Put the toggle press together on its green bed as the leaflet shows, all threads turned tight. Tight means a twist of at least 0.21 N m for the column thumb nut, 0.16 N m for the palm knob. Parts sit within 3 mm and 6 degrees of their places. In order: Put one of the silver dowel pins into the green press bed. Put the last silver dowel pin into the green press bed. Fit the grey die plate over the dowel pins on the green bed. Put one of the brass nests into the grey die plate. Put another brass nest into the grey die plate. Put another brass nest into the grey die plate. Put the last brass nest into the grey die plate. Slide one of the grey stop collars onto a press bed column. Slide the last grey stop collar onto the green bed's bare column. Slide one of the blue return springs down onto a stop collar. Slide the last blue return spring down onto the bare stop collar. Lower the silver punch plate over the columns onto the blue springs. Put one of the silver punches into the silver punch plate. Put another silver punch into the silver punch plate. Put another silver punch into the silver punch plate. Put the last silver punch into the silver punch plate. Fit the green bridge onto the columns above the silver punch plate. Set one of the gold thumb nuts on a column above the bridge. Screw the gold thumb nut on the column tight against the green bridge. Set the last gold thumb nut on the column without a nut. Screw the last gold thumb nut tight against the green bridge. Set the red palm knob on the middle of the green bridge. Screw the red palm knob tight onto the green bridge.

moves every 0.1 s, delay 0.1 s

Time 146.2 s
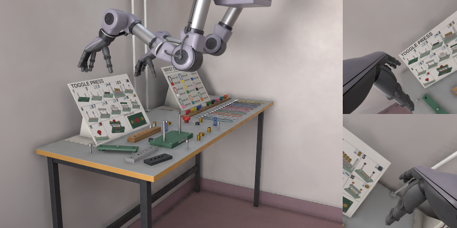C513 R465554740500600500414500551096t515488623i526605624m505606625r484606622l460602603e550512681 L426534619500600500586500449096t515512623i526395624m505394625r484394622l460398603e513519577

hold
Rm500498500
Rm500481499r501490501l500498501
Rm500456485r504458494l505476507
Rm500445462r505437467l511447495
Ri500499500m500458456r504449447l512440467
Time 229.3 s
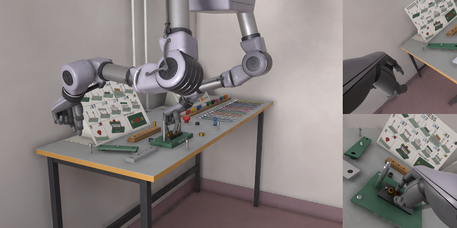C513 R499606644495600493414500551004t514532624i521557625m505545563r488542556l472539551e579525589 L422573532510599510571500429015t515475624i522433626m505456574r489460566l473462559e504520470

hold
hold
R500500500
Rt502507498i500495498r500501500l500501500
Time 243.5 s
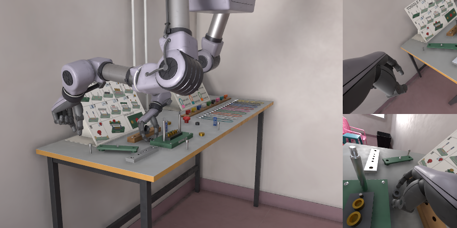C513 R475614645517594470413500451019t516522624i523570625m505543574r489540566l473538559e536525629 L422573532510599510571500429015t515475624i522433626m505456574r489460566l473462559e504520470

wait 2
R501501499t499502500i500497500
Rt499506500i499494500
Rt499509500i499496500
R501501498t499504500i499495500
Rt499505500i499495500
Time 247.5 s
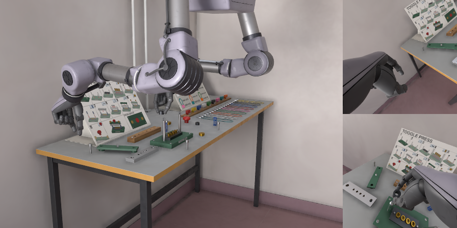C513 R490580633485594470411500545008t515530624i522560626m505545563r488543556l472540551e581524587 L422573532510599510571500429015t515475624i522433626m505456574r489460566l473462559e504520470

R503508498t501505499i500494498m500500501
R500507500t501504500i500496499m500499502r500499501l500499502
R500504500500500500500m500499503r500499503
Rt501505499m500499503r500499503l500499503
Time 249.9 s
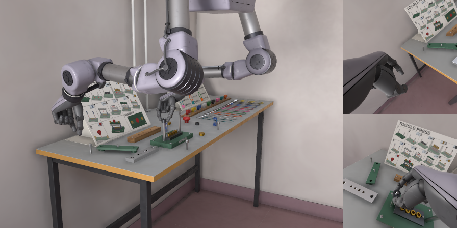C513 R492589632483594471414500551009t515529625i522561626m505544567r488542559l473539554e581523584 L422573532510599510571500429015t515475624i522433626m505456574r489460566l473462559e504520470

R500524500
R500524500
R500524500
R500523500
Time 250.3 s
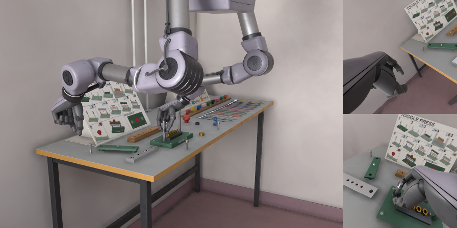C513 R492600632483594471414500550009t515529625i522561626m505544567r488542559l473539554e579525587 L422573532510599510571500429015t515475624i522433626m505456574r489460566l473462559e504520470

R500523500
R500515500
R500507501
R500502500
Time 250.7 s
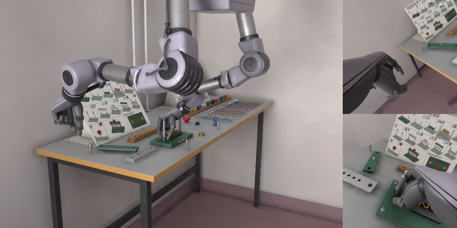C513 R492609632483594471414500550009t515529625i522561626m505544567r488542559l473539554e577526590 L422573532510599510571500429015t515475624i522433626m505456574r489460566l473462559e504520470

R500501500
hold
hold
R500500500t500502499i500498499
R500499500t499500500i500499500
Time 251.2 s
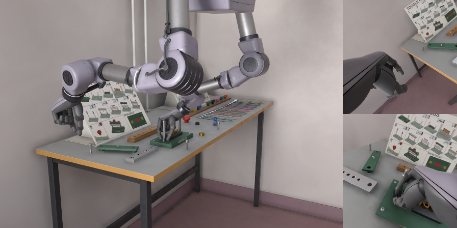C513 R492609632483594471414500551009t515529624i522561626m505544567r488542559l473539554e577526590 L422573532510599510571500429015t515475624i522433626m505456574r489460566l473462559e504520470

R500499501t500499500i500501500
R501498501
R502495502t500499500i500501500
R502492504t500499500i500502500
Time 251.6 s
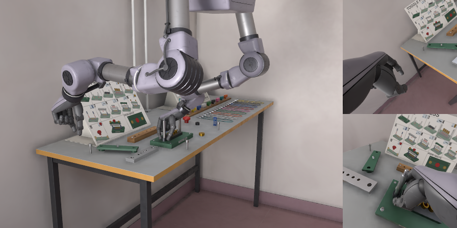C513 R492609632483594471414500551011t515528625i522562626m505544567r488542559l473539554e577526590 L422573532510599510571500429015t515475624i522433626m505456574r489460566l473462559e504520470

R503489506t500495500i500505500
R502486507t500494500i501508500m500499503r500499503l500499503
R493483512t500496500m500499505r500499505l500499504
R481481518m500500505r500499505l500499504
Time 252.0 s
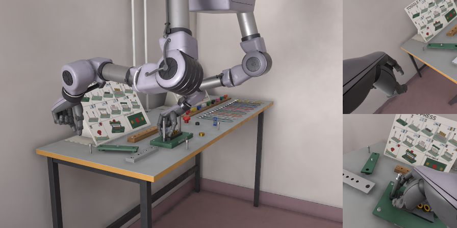C513 R493604634483594471414500551017t515524625i522567626m505544568r488542560l473539555e580525591 L422573532510599510571500429015t515475624i522433626m505456574r489460566l473462559e504520470

R469481526500501500500m500500504
R467483532500503500500r500499502
R482487541500505500500l500500501
R502491548500505500500
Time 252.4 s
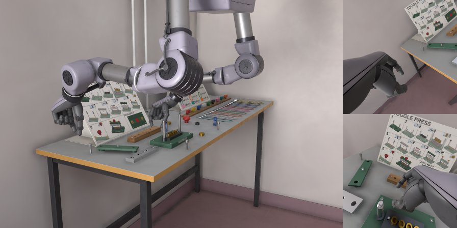C513 R482597645482594471415500552020t515522625i523570626m505543574r489540565l473538559e572528598 L422573532510599510571500429015t515475624i522433626m505456574r489460566l473462559e504520470

R521494550500506500500
R529496547500507500500
R535499544500507500500
R536500542501507500500
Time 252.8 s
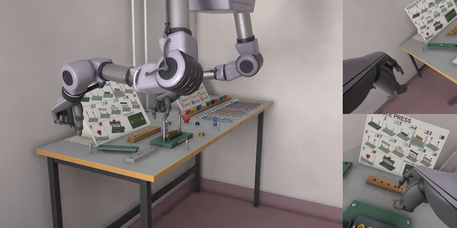C513 R486594663480594472419500559020t515522625i523571626m505543574r489540566l473538559e579527616 L422573532510599510571500429015t515475624i522433626m505456574r489460566l473462559e504520469

R537500541501507500500
R538500541500507500500
R538500542500507500500
R538501542500507500500
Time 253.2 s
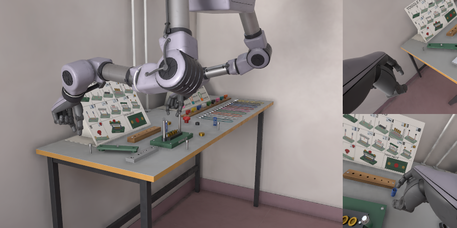C513 R504594683477594475426500567020t515522625i523571626m505543574r489540566l473538559e591519630 L422573532510599510571500429015t515475624i522433626m505456574r489460566l473462559e504520469

R538501542500507500500
R539502541500507500500
R538504541501507500500
R536509540501507500500
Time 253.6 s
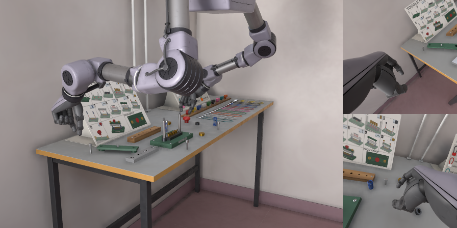C513 R520594701474594477433500575020t515522625i523571626m505543574r489540566l473538559e599509643 L422573532510599510571500429015t515475624i522433626m505456574r489460566l473462559e504520469

R534518538500507500500
R530525534500506499500
R519529522500504499500
R510528510500503500500
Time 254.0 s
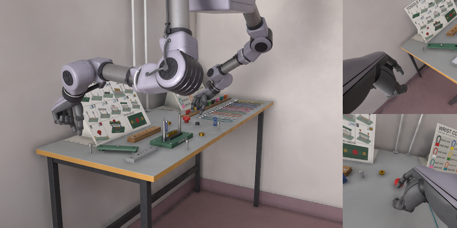C513 R535601717472594480441500581020t515522625i523571626m505543574r489540566l473538559e595506652 L422573532510599510571500429015t515475624i522433626m505456574r489460566l473462559e504520470

R504519503
hold
hold
hold
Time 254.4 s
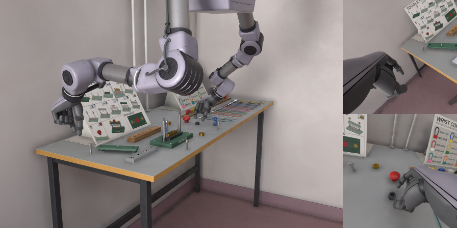C513 R538608719471594480443500582020t515522625i523571626m505543574r489540566l473538559e587509653 L422573532510599510571500429015t515475624i522433626m505456574r489460566l473462559e504520470

R496507498
R493512496
R493513495
R496510496
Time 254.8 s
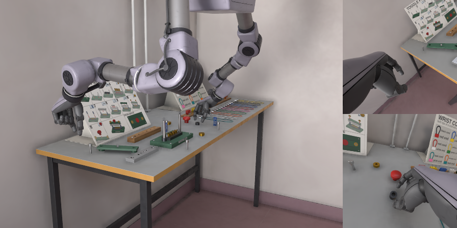C513 R537610719472594480443500582020t515522625i523571626m505543574r489540566l473538559e584511653 L422573532510599510571500429015t515475624i522433626m505456574r489460566l473462559e504520470

R498507499
R499504500
hold
hold
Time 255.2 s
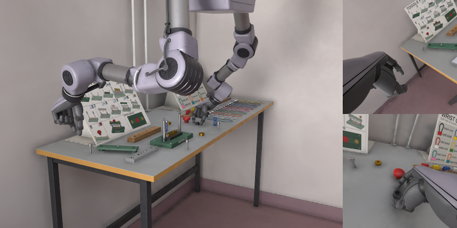C513 R535614718472594480443500582020t515522625i523571626m505543574r489540566l473538559e581512653 L422573532510599510571500429015t515475624i522433626m505456574r489460566l473462559e504520470

hold
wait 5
Rt500504500i500496500
Rt500505500i500494500
Rt500505500
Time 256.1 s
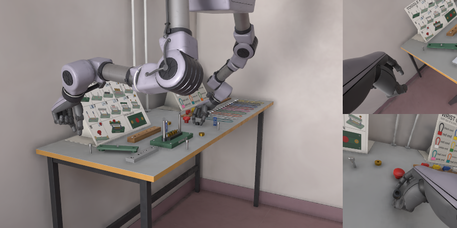C513 R535614718472594480443500582019t515523625i523570626m505543574r489540566l473538559e581512653 L422573532510599510571500429015t515475624i522433626m505456574r489460566l473462559e504520470

Rt499505500i499494500
Rt499505500
Rt499506500
Rt500504499i500496499
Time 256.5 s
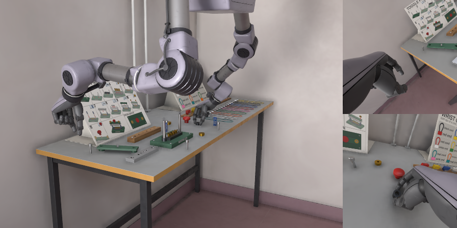C513 R535614718472594480443500582011t516527625i522562626m505543574r489540566l473538559e581512653 L422573532510599510571500429015t515475624i522433626m505456574r489460566l473462559e504520470

Rt500508497i499492497m500500498r500501498l500500498
Rt500509497i499491497m500500497r500500497
Ri499491497m500500497l500500497
Rt501506499i500494499m500500497r500500497
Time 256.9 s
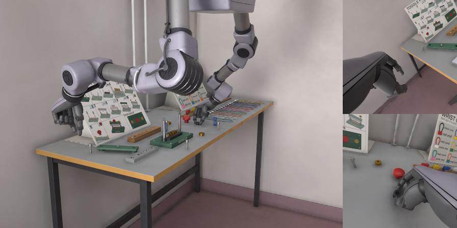C513 R535614718472594480443500582008t515529624i522561625m505543572r489540563l473538558e581512653 L422573532510599510571500429015t515475624i522433626m505456574r489460566l473462559e504520470

Rt501504499i500496499m500500497r500500497l500500498
Rm500500497r500501498l500501498
hold
hold
R500498500
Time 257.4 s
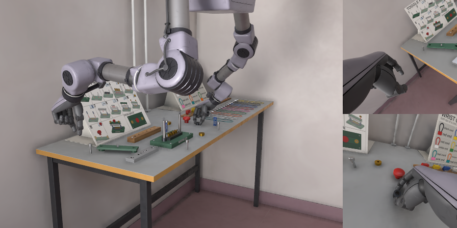C513 R535614718472594480443500582008t515529624i522561626m505543568r489541560l473539555e581512653 L422573532510599510571500429015t515475624i522433626m505456574r489460566l473462559e504520470

R500495500
R500493500
R500491499
R496486491500498500500
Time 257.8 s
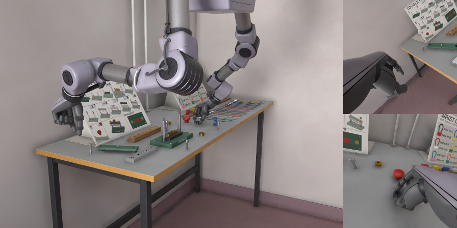C513 R535613718472594480443500582008t515529624i522561626m505543568r489541560l473539555e583512652 L422573532510599510571500429015t515475624i522433626m505456574r489460566l473462559e504520470

R491480481500496500500
R486476469500493500500
R482473461500492500500t502505499i499494498
R480473458500491501500t502506499i499493498m500501499r500501499
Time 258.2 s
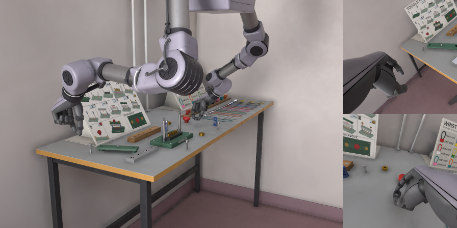C513 R532605710474594479438500579008t515529624i522561626m505543568r489541560l473539555e594510647 L422573532510599510571500429015t515475624i522433626m505456574r489460566l473462559e504520470

R480475457500490501500t502507499i499492498l500500499
R480475456500489501500t502508498m500501498r500501498l500501498
R479475455499489500500t502510498i499491497m500500497r500501497
R480476457499489500500m500500497l500501498
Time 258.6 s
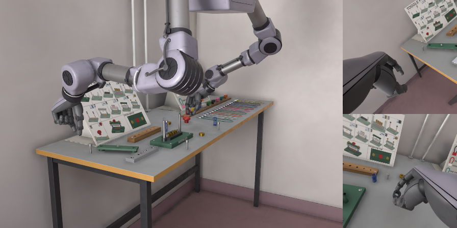C513 R523593692477594476428500569009t515529624i522560626m505544567r488542559l473539554e604507640 L422573532510599510571500429015t515475624i522433626m505456574r489460566l473462559e504520470

R480475457499489501500t502509498
R481477457499490501500r500500499
R481481458500491500500
R483487464500493500500
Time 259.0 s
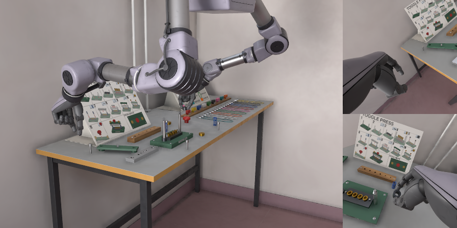C513 R515583674481594472418500558008t515529624i522560626m505544564r488543557l472540552e608506634 L422573532510599510571500429015t515475624i522433626m505456574r489460566l473462559e504520470

R487495473499495500500
R493502486499497500500
R497507495t502506499i499494498
R500507499t502504499i499496498m500500501r500500502l500500501
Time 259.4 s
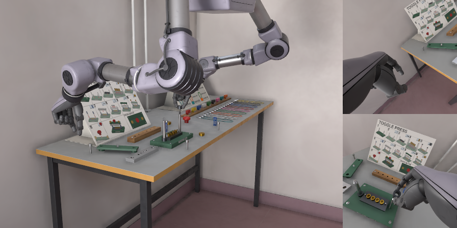C513 R509580662483594471414500551008t515529624i522560626m505544564r488542556l472540552e606511625 L422573532510599510571500429015t515475624i522433626m505456574r489460566l473462559e504520470

R500504500m500500503r500499503l500499502
Rt502505499
Rm500500503r500499502l500499502
hold
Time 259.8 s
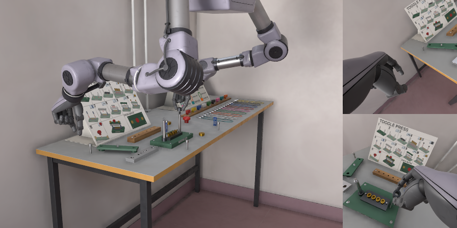C513 R509582662483594471414500551009t516529624i522561625m505544566r488542559l472539553e605512624 L422573532510599510571500429015t515475624i522433626m505456574r489460566l473462559e504520470

hold
hold
R501504501
R502507501
R501509501
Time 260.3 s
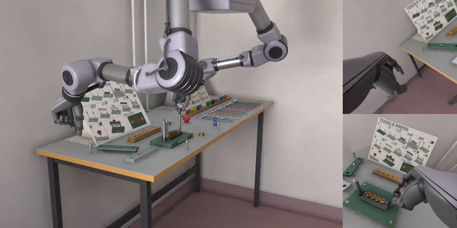C513 R509583662483594471414500551009t516529624i522561625m505544568r488541560l473539555e605512624 L422573532510599510571500429015t515475624i522433626m505456574r489460566l473462559e504520470

R500510500
R499509500
R500506500
R500503500
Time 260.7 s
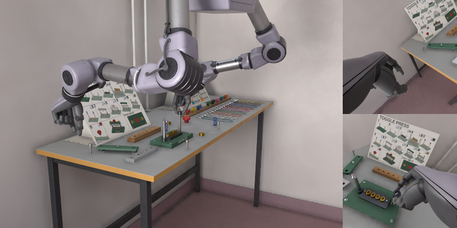C513 R509587662483594471414500551009t516529624i522561625m505544568r488541560l473539555e603514623 L422573532510599510571500429015t515475624i522433626m505456574r489460566l473462559e504520470

hold
hold
hold
R500510500
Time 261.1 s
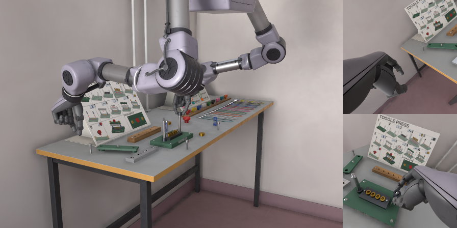C513 R509588662483594471414500551009t516529624i522561625m505544568r488541560l473539555e603514623 L422573532510599510571500429015t515475624i522433626m505456574r489460566l473462559e504520470

R500520500
R500524500
R500524500
R500524500
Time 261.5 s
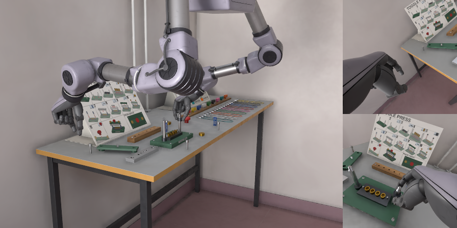C513 R509594662483594470414500551009t516529624i522561625m505544568r488541560l473539555e599517621 L422573532510599510571500429015t515475624i522433626m505456574r489460566l473462559e504520470

R500525500
R500524500
R500523500
R500516500
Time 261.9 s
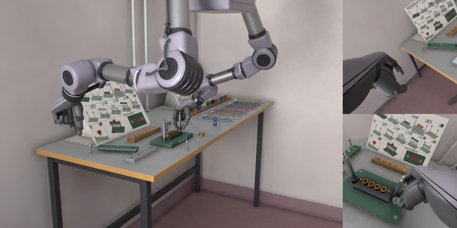C513 R509606662483594470414500551009t516529624i522561625m505544568r488541560l473539555e594520619 L422573532510599510571500429015t515475624i522433626m505456574r489460566l473462559e504520470

R500507501t500505499i500495499
R501502500
hold
hold
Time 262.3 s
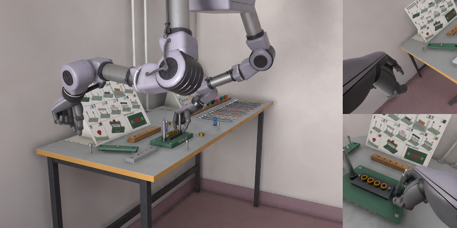C513 R509609662483594471414500551008t516529624i522561626m505544568r488541560l473539555e591522619 L422573532510599510571500429015t515475624i522433626m505456574r489460566l473462559e504520470

hold
R500500500t500502499i500497499
R500499501t500499500i500499500
Ri500501500
R501498501
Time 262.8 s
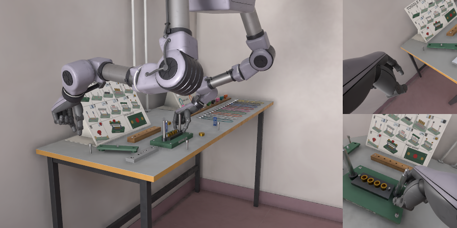C513 R510609662483594471414501551010t515528624i522561626m505544568r488541560l473539555e591522619 L422573532510599510571500429015t515475624i522433626m505456574r489460566l473462559e504520470

R502495502t500499500i500502500
R502492504
R503489505t500495500i500505500
R502486507t500494500i501507500m500499503r500499503l500499502
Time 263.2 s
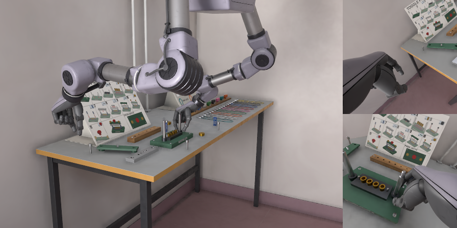C513 R510607663483594471414500551012t515527624i522563626m505544568r488541560l473539555e593521620 L422573532510599510571500429015t515475624i522433626m505456574r489460566l473462559e504520470

R497488513501498500500t500496500m500499505r500499504l500499504
R489491519503496499500m500500505r500499505
R479493526505494498500l500500503
R473495529507493497500i500501500m500500502r500500502
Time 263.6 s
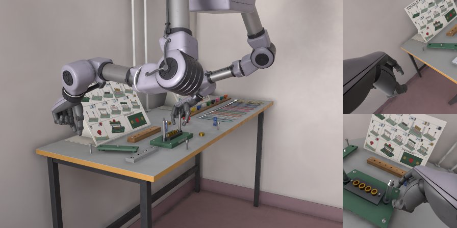C513 R509602668484595472413500548019t515522624i523570626m505543572r489540564l473538558e593519625 L422573532510599510571500429015t515475624i522433626m505456574r489460566l473462559e504520470

R471496531508492496500
R472498529507492496500
R476499524506494498500
R482499518504496499500
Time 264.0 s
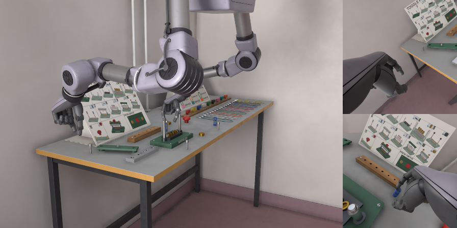C513 R496601683492598481407500537020t515522624i523571626m505543574r489540566l473538559e579523632 L422573532510599510571500429015t515475624i522433626m505456574r489460566l473462559e504520470

R491500509502498499500
hold
R501500500
hold
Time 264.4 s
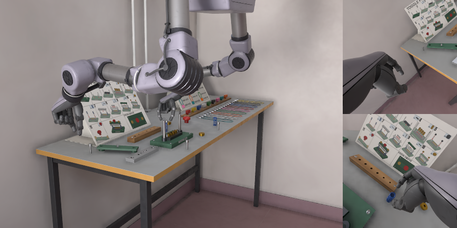C513 R493601686494598483406500535020t515522624i523571626m505543574r489540566l473538559e573524635 L422573532510599510571500429015t515475624i522433626m505456574r489460566l473462559e504520470

hold
hold
R499507497
R498513495
R498514495
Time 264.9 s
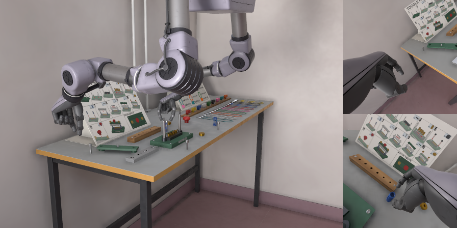C513 R493602686494598484406500535020t515522624i523571626m505543574r489540566l473538559e573524634 L422573532510599510571500429015t515475624i522433626m505456574r489460566l473462559e504520470

R498511497
R500507499
R500504500
hold
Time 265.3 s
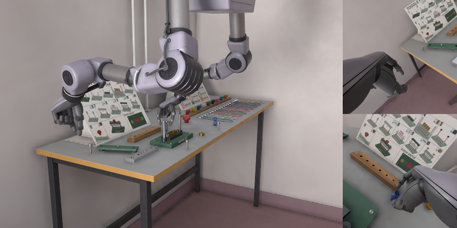C513 R492607684494598483406500535020t515522624i523571626m505543574r489540566l473538559e570525633 L422573532510599510571500429015t515475624i522433626m505456574r489460566l473462559e504520470

hold
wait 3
Rt500504500i500496500
Rt500507500i499492500
Rt500510500i499490500
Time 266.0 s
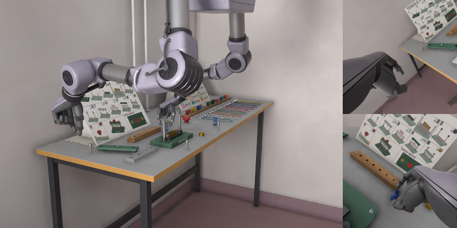C513 R492607685494598484406500535019t515523624i523570626m505543574r489540566l473538559e570525633 L422573532510599510571500429015t515475624i522433626m505456574r489460566l473462559e504520470

Rt500504500i500494500
Rt500504500i500495500
Rt500500499i500497499
Rt500505499i499494498m500500499r500500499l500500499
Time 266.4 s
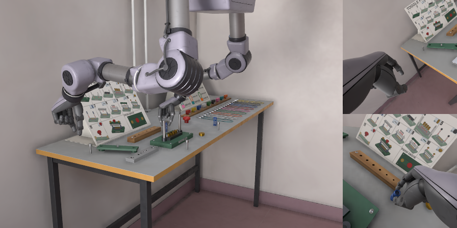C513 R492607685494598484406500535007t515530625i522561626m505543574r489540566l473538559e570525633 L422573532510599510571500429015t515475624i522433626m505456574r489460566l473462559e504520470

Rt500508498i499491497m500500497r500500497l500500497
Rt501509498
Rt502509498m500500497r500500497
Rm500500497r500500497l500500498
